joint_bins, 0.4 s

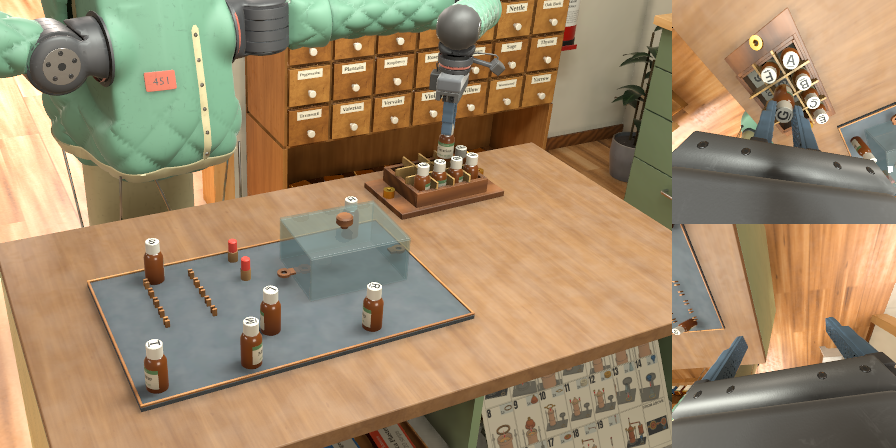R joints -1 111 10 106 112 -93 19, 597 -619 284, 0 0 -100, 0 -100 0, 110. L joints 93 79 -80 128 98 -99 -91, 560 411 151, 0 0 -100, 63 -78 1, 23. Torso joints 529. Base. Camera 1794 -727 861, -71 50 -50, 56 83 4

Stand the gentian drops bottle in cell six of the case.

128 128 128 128 128 128 128 255 127 129 128 128 127 129 127 0 128 128 128 128
